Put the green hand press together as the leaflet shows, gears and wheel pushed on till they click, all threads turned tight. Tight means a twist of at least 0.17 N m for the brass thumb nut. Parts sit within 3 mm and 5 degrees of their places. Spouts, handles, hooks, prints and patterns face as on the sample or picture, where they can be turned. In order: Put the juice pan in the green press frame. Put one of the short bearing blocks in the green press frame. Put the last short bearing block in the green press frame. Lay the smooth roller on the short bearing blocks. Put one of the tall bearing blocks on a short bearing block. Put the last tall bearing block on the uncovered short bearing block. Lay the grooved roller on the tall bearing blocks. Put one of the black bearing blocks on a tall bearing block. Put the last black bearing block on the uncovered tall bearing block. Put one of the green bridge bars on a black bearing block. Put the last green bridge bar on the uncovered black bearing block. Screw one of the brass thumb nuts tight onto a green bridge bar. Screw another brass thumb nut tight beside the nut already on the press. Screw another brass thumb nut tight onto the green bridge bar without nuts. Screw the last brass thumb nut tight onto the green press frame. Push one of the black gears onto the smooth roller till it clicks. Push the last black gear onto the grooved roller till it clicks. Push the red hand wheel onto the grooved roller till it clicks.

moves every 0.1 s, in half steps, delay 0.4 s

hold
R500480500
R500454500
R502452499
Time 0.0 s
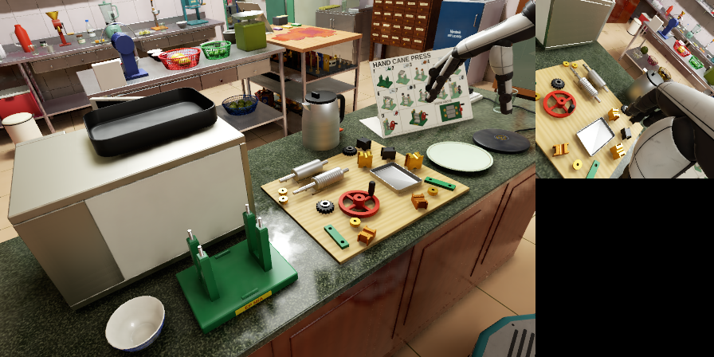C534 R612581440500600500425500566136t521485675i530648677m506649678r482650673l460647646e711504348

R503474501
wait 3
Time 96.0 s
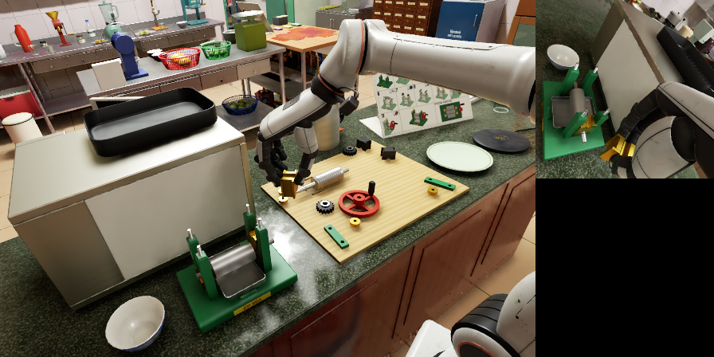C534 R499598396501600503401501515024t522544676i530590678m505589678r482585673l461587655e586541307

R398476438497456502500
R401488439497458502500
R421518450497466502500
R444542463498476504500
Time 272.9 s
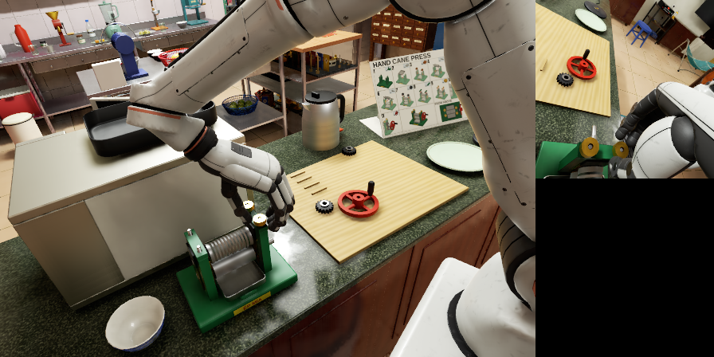C534 R485609381501600499599499513029t521541677i530590678m505591678r483591672l460594655e538501335

R503498501500468500500
R502498499501482502500
R502498499501494502500
hold
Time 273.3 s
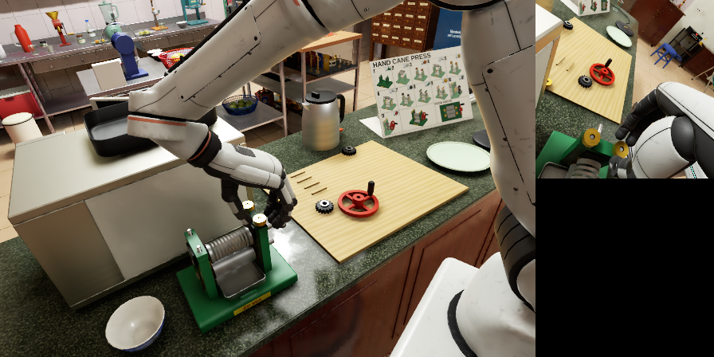C534 R484609380501600499593499537027t521542676i530590678m506591678r483591672l460594655e542499332

hold
R503498527
R500498546
R485500527
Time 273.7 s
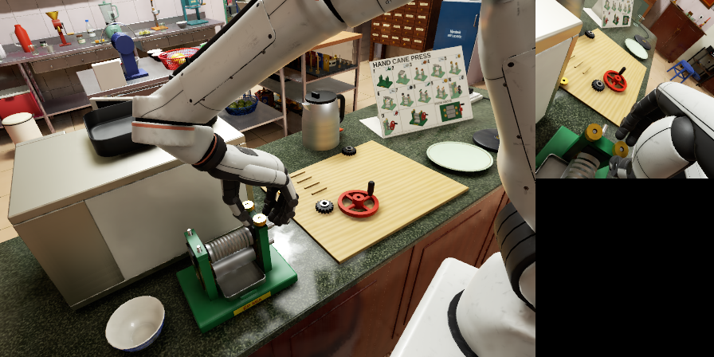C534 R484609380501600499586500551027t521542676i530590678m506591678r483592673l460594655e545497330

R469500490
R489500466
R521498459
R530498451m499495498
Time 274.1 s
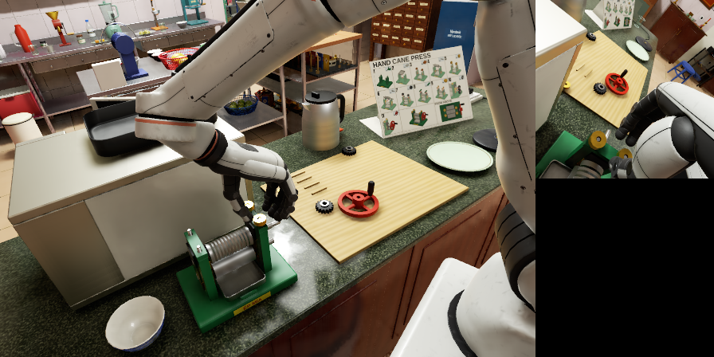C534 R484609385501600499586500551028t521542676i530591678m506591678r483592672l460594655e544498332

R525496454m499495498
R533500478m500499499
R537500509i499494498
R513498530i500498499
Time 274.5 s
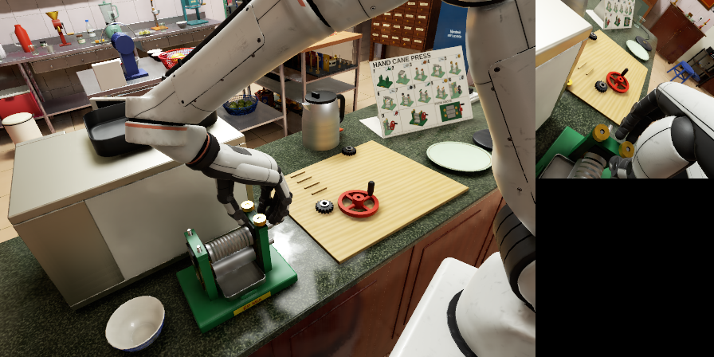C534 R482609381501600500586499551029t521542676i530591678m506594679r483592672l460594655e543498330

R482498538m500500501
R474500547m500500501
R479502551t507503500
R475502524t505506500
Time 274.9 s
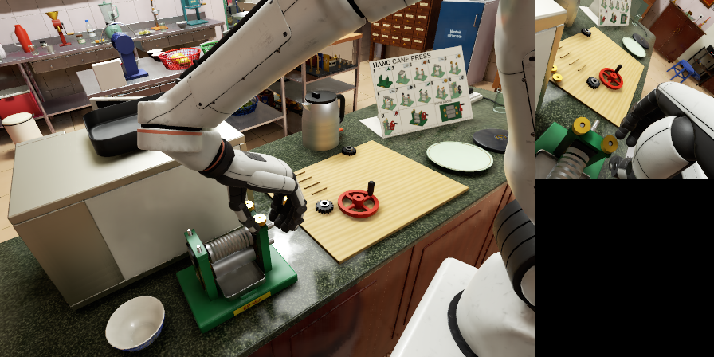C534 R489609377500600500586500551027t521542676i530590678m506590677r483592673l460594655e548496329

R469500490t502503500
R490498468t499500500
R519498461
R530498451
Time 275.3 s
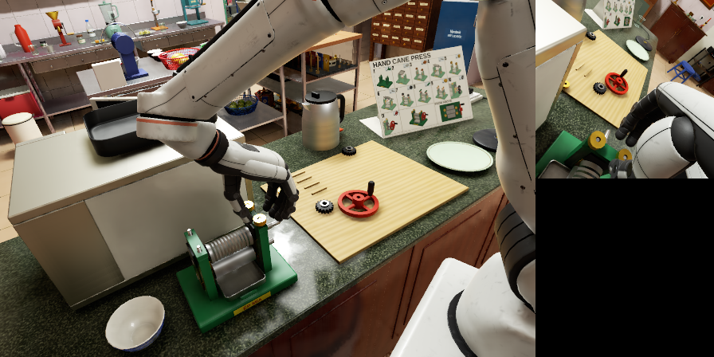C534 R484609385501600499586500551029t521540677i530590678m506591678r483592672l460594655e544498332

R526496453m500495498
R533498478i499497500m500499499
R539498508497498499500i499495500
R522498522497486499500
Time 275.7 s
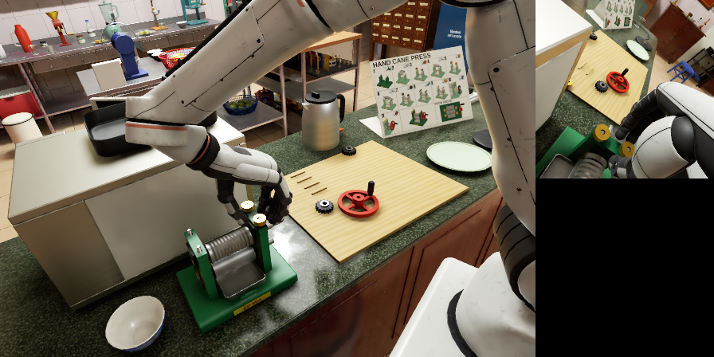C534 R482610381501600500586499551029t522542677i530590678m506594679r483592673l460594655e543498331

R497500521500472500500
R482500517500464500500i500500499
R480498513500462500500
R484498508500464500500t503502500i500501500
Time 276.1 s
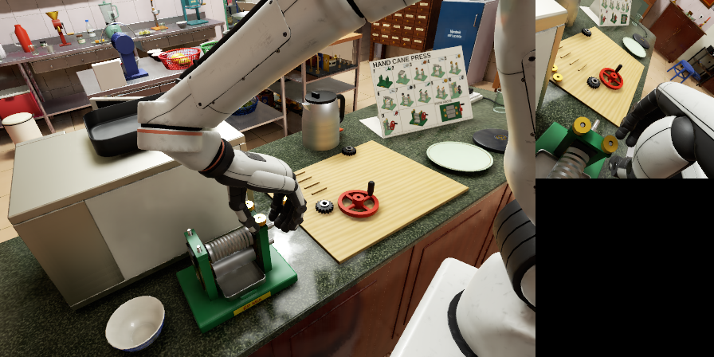C534 R489609376501600499586500551027t521542677i530591678m506590678r483592673l460594655e549495328

R489498502501466502500
R494498499501480502500t502503499
hold
R500498500501500502500t500501500
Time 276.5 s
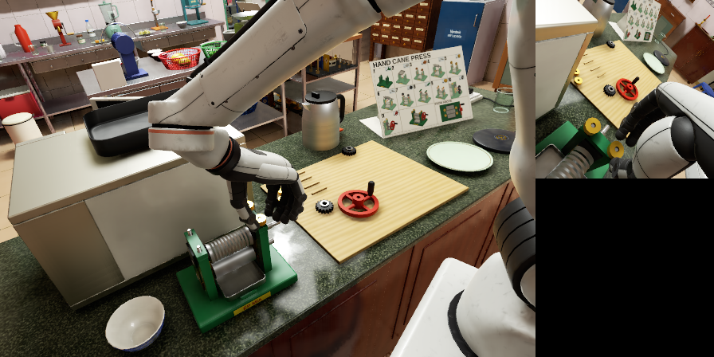C534 R486609380501600498571500571029t519540677i530590678m506590678r483592673l460594655e551494327

hold
R503498501t499502500i500497500m500498500r500498500l501497500
Rt499505500i500494500m500496500r500495500l501495500
Rt499500500i500494500m500496500l500495500
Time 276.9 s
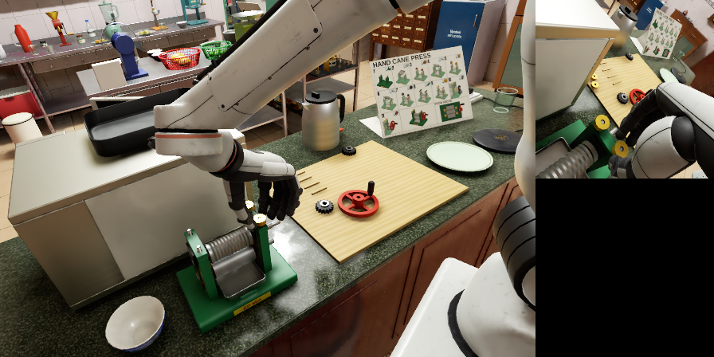C534 R484609380501600499559500581027t522543676i530591678m506590678r483592672l460594655e554493326

Ri500494500m500496500r500495500l500495500
Ri500499499m500496500r500495500l500495500
R503498501i500500499m500496500r500495500l500495500
Rt500507498i500494498m500499499r500494500l500495500
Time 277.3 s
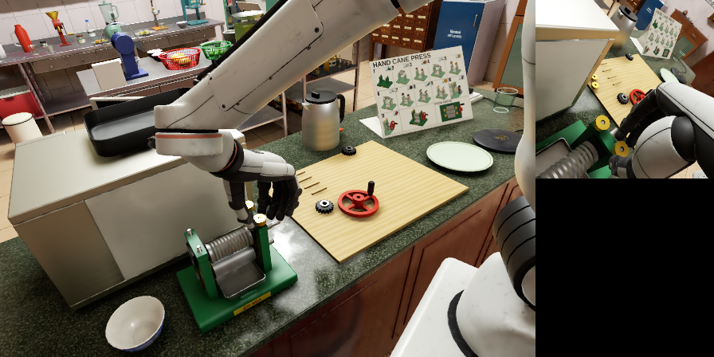C534 R484609380501600499559500581023t522544677i530588678m506588678r483589673l461591655e554493326

Rt502521494i499487497m500497498r500496500
Rt502529490i499483495m500494497
Rt502528491
Rt502530490i499482494m501492497
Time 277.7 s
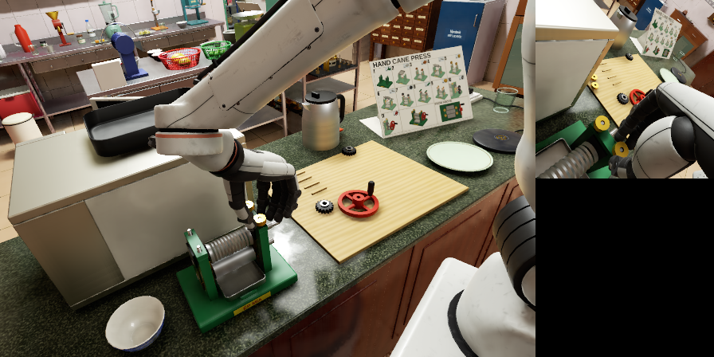C534 R484609380501600499559500581022t521542677i530586678m506584678r483583673l461585655e554493326

Rt503533488i499480492m501491496
Rt503536485i498477491m501490495
R503500501500502500500
R504500499500514500500t502535486
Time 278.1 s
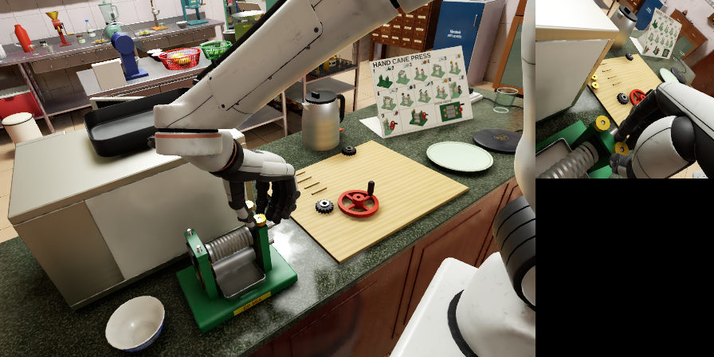C534 R484609380501600499559500581017t522546676i530584678m505584677r483579673l461581655e554493326

R506500501499528498500m500489495
R506500501499536498500
R507500500500538500500
R507500500500538500500
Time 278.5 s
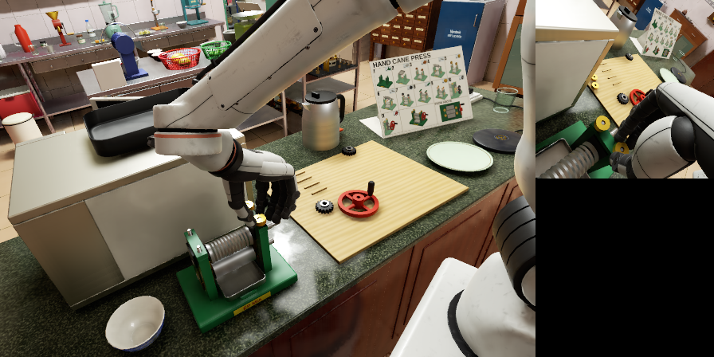C534 R484609380501600500559500581016t523547676i529584678m506585677r483579673l461581655e554493326

R507500500499538498500
R509500499499538498500
R508500497499538498500
R508500497499538498500i499479492m502486494
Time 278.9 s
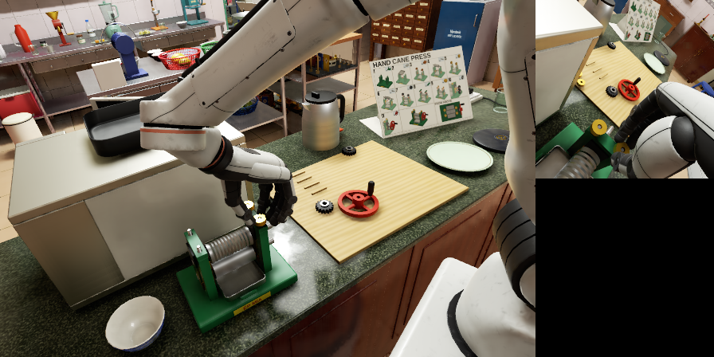C534 R484609381500600500576500565015t521548676i529583678m505586678r483579673l461581655e548496328

R508500497499540498500
R509500496499540498500
R508500497499540498500t509534487
R508500494499538498500
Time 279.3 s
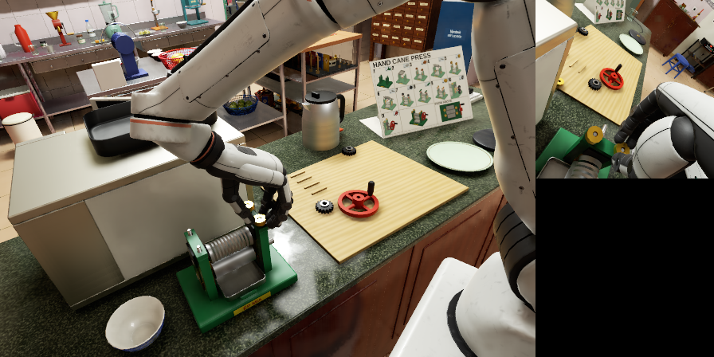C534 R484609381500600499591500542015t519548675i529582678m505587678r483579673l461581655e543498331

R508500494499538498500t512534487i499481492m500485493
R508500494499540498500
R508500494499540498500
R507500496499540498500t514534487i497483493
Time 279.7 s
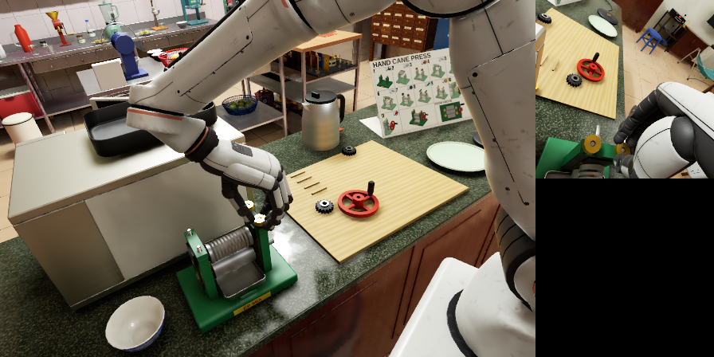C534 R484609381500600499599500515015t516548675i530581678m506587678r483579673l461581655e538501335

R506498494499536498500
R507498493499524498500t517534487
hold
R506500494500506500500t518535486
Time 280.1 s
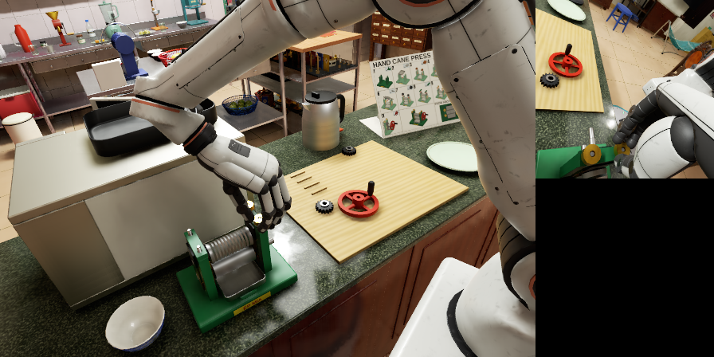C534 R484609381500600499599500488014t514548675i532579677m505586677r483579673l461581655e536504339

hold
Rt520535486m501485494
R502498499500500500500
hold
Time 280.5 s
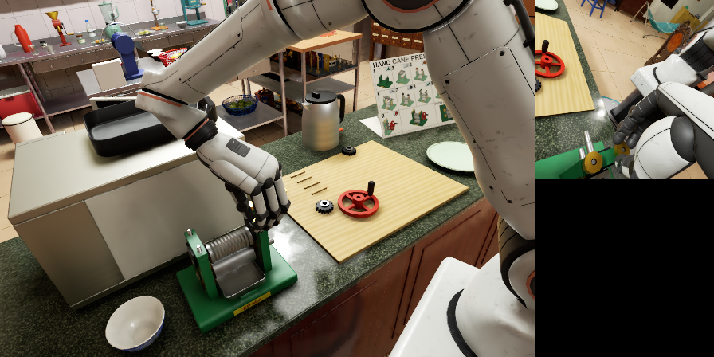C534 R485609381501600499596499472014t514548675i532579677m505586678r483579673l461581655e535505341

Rt519534486i496482492m501484493
Rt495524490i497483493m501486495r500498500l500498500
hold
R499504496r500498500l500498500
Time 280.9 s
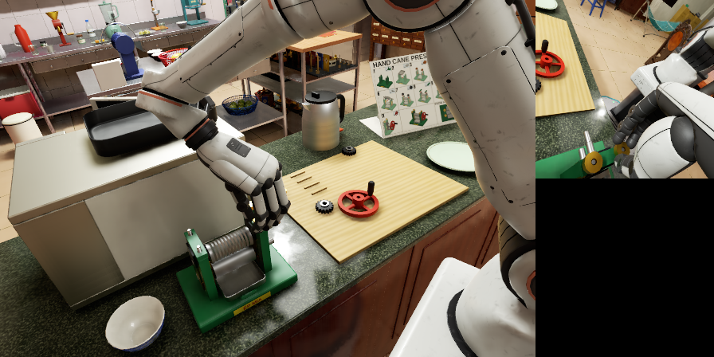C534 R485609381500600500596500472014t516548675i532580677m505587678r483579673l461581655e535504341

Rt497525489i499482493m502484494r500498500l500498500
Rt497521491i499485494m502486495
R500506493497498499500t499508496i500494498m501494498r499500500l501500500
R501506490497496499500t500499500i500502500m499500500r500502500l500502500
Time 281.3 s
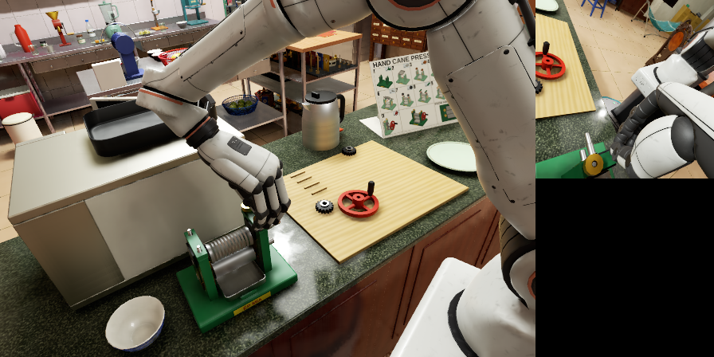C534 R485608382500600500596500472000t530560673i529576677m504587679r483577673l461579655e536504341

R501506490497494499500t500498500i500503500m499501500r500503500l500503500
R501506490497492499500t499497500i499503500m500502500r501503500l499503500
R502506492497490499500t498496500i499503500m500503499r500503500l500503500
R502504492498490501500t498493501i499506501m500505500r500505500l500505500
R501504490500494500500t493484503i500514501m501505499r500511500l499513500
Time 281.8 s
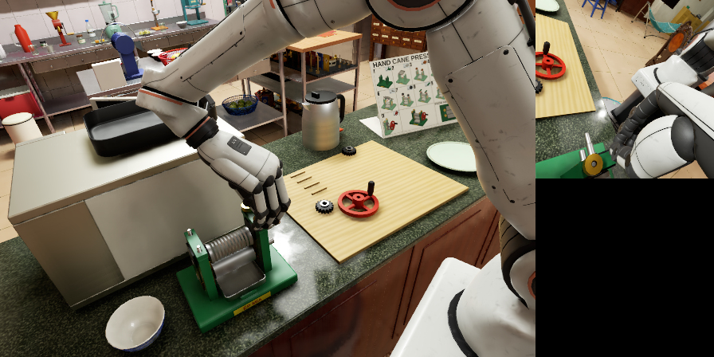C534 R485608382500600500596500473001t531559673i530577677m505587679r482576673l461579655e536504341

Rt489480505i500514501m501502499r500512500l500511500
Rt486478505l500508500
Rt489487503i501501501
Rt499500501i501498500
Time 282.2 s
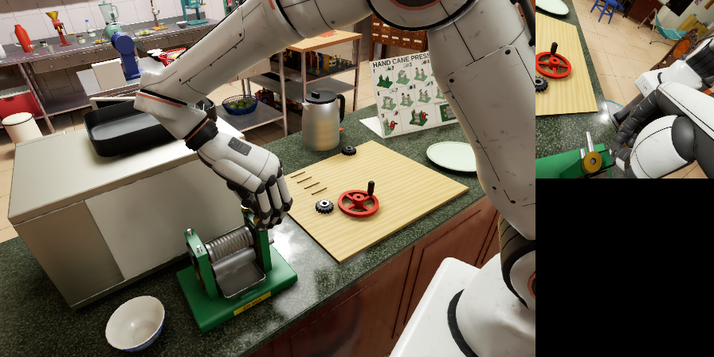C534 R485609382501600499598499480007t532558672i529581677m504590679r482581673l461584655e536504340

Rt503505500
R504498502t504507499i500499500
hold
hold
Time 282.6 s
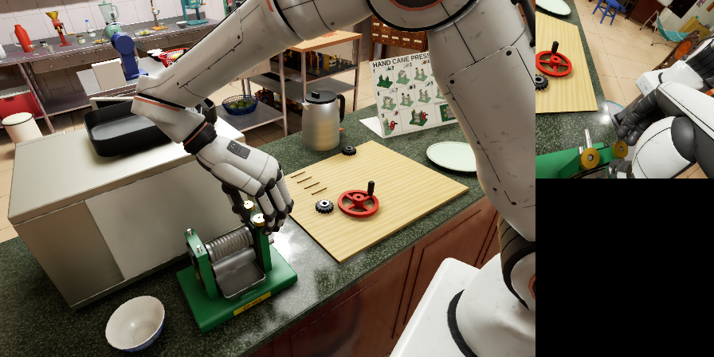C534 R485609380501600500598499481038t518535677i529594678m505593678r482593673l461595655e535504340

R504498499
hold
hold
R502480499t500497500i500502500m501502500r500503500l500503500
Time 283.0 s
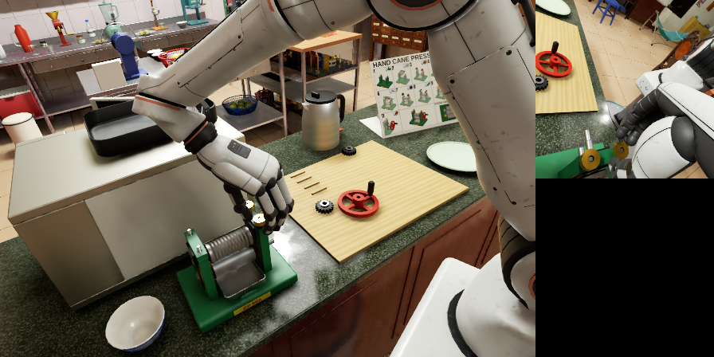C534 R485609381501600499598499481031t521541677i530592678m505593678r482593673l461596655e535504340

R502462503498498501500
R505452518496482501500t500498500i500502500m500502500
R508456538493462500500
R508466548490450499500
R508478555490444499500
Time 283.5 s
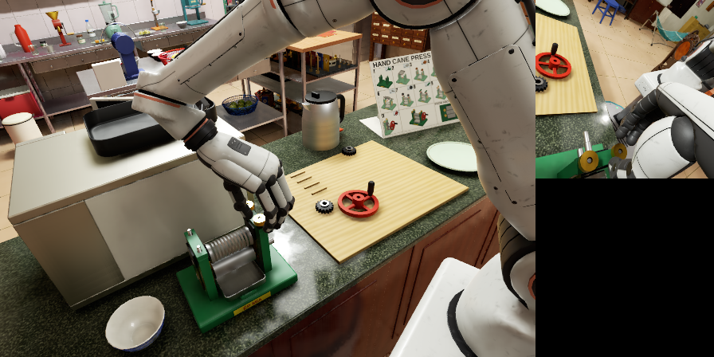C534 R485606381501600499598499481033t521539677i530593678m506594678r482594673l461597655e536504340

R509486557490442499500
R510488558490440499500
R510488558492440498500
R509488557493440500500
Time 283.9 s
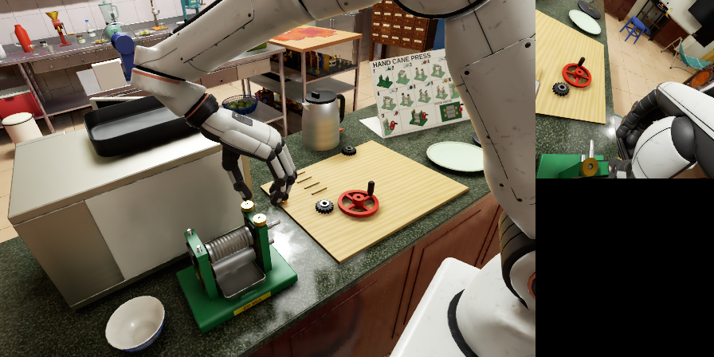C534 R486598388502600493600499510035t521538677i530595678m506595678r482596673l461598655e539502339

R508488555492440503500
R509488557492440503500
R509488557495440503500
R509490557498440504500
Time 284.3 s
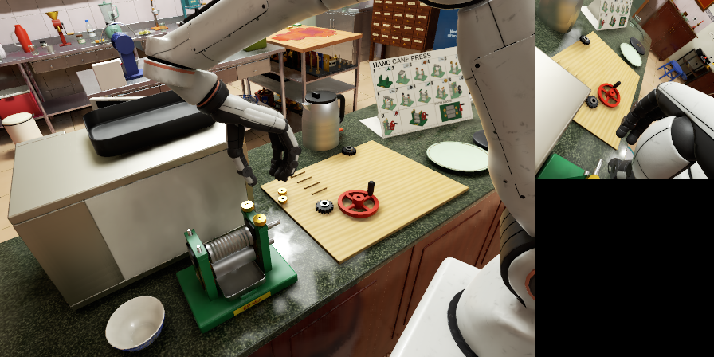C534 R488596400507599486586501551035t521538677i530595678m505595678r482596673l461598655e543500339

R510488554499440506500
R510488554499440506500
R510488554498440508500
R510488554499440510500
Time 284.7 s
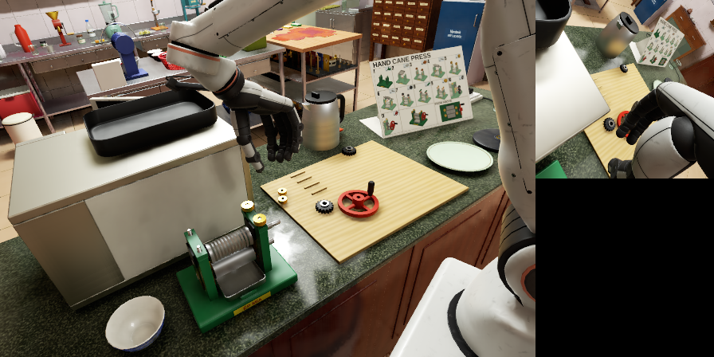C534 R490594413512598484555507583035t521538677i530595678m505595678r482596673l461598655e549497338

R512486554502440511500
R513488552503442512500
R511490548502446513500
R510492547503448512500
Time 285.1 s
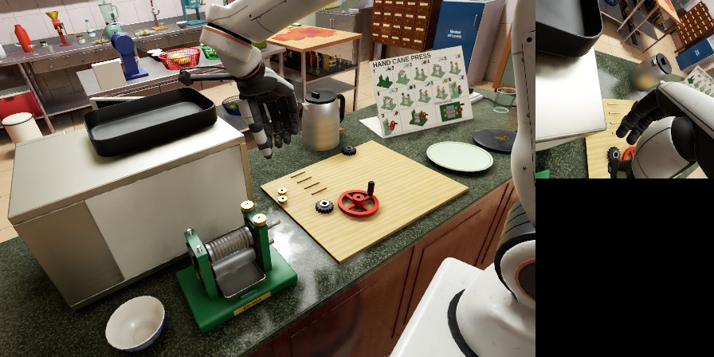C534 R492592424515598487513511598035t521538677i530595678m505595678r482596673l461598655e557494336

R509496542503456512500
R511502538503460512500
R511510534502464511500
R508516530501468509500
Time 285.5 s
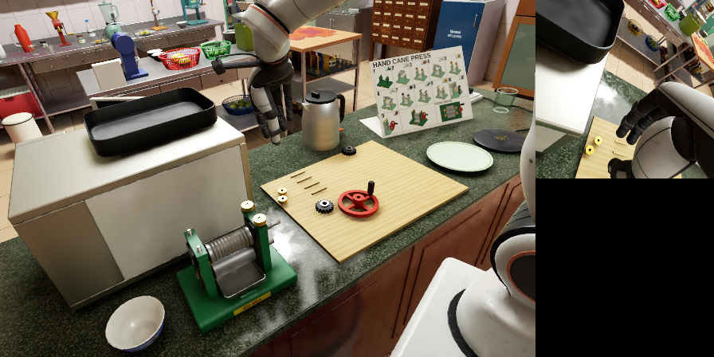C534 R494590437512599494466510593035t521538677i530595678m505595678r482596673l461598655e565492335

R507522529503470508500
R507530529503472508500
R508542526501474509500
R508556526501474509500
